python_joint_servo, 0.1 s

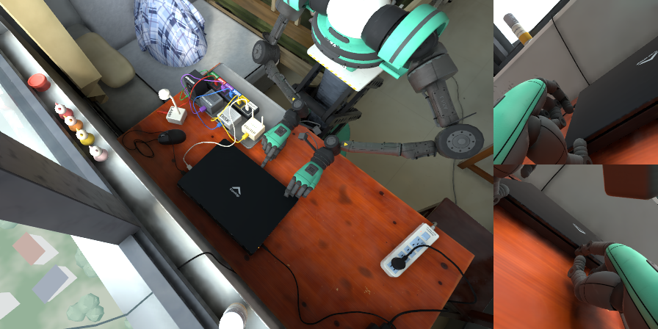R joints 37 12 -73 101 -32 -72 74, 485 94 -12, 49 7 -87, 86 11 49, 0, tips 33 78 95, 29 113 120, 5 40 64, -10 38 59, -22 37 55. L joints 62 69 -90 120 -27 -63 108, 544 261 37, 63 10 -77, -76 -11 -63, 23, tips 17 -20 106, 16 -73 108, 6 -44 74, -10 -40 66, -22 -39 60. Torso joints 208. Base. Camera 805 384 878, -24 -33 -91, -77 64 -3
right.servo_j([0.649, 0.218, -1.266, 1.769, -0.565, -1.264, 1.288])
right.gripper.move(0.000)
right.move_thumb(0.033, 0.078, 0.095)
right.move_index(0.029, 0.113, 0.120)
right.move_middle(0.005, 0.040, 0.064)
right.move_ring(-0.010, 0.038, 0.059)
right.move_little(-0.022, 0.037, 0.055)
left.servo_j([1.081, 1.204, -1.579, 2.102, -0.472, -1.108, 1.893])
left.gripper.move(0.023)
left.move_thumb(0.017, -0.020, 0.106)
left.move_index(0.016, -0.073, 0.108)
left.move_middle(0.006, -0.044, 0.074)
left.move_ring(-0.010, -0.040, 0.066)
left.move_little(-0.022, -0.039, 0.060)
torso.move(0.208)
base.move(0.000, 0.000, 0.000)

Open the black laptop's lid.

right.servo_j([0.652, 0.209, -1.258, 1.747, -0.521, -1.269, 1.263])
right.move_index(0.026, 0.086, 0.126)
right.move_little(-0.021, 0.037, 0.054)
left.servo_j([1.085, 1.203, -1.574, 2.100, -0.463, -1.103, 1.887])
left.move_thumb(0.017, -0.021, 0.106)
left.move_ring(-0.010, -0.040, 0.065)
left.move_little(-0.021, -0.039, 0.059)
